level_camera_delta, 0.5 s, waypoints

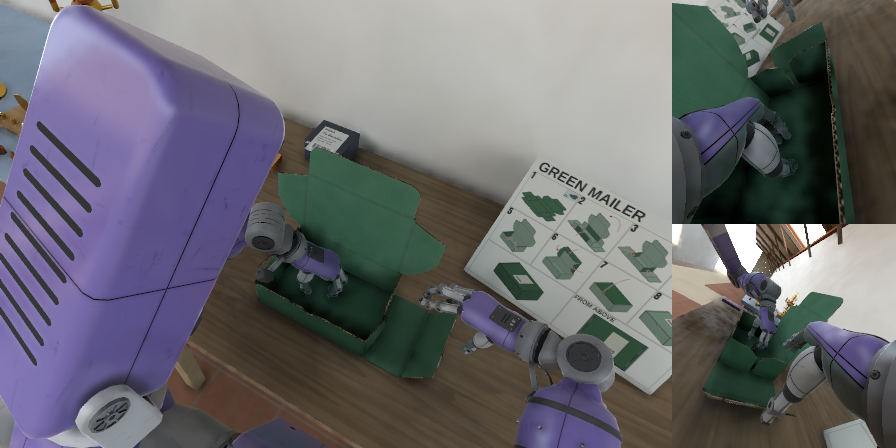R 242 664 325, -34 88 32, -64 -47 61, 96, tips 15 -12 123, 24 104 125, 6 106 125, -12 60 101. L 14 771 449, 0 100 0, -100 0 -2, 34, tips 16 -21 124, 24 -70 125, 6 -71 125, -10 -40 64. Base. Camera 788, 5 77 64, 100 -6 0

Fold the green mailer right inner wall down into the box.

R474570516503500503500t500500500i500502500m500500500r500515509 L498511500500500500499t500499500i500498501m500499500r500500500 B500500500
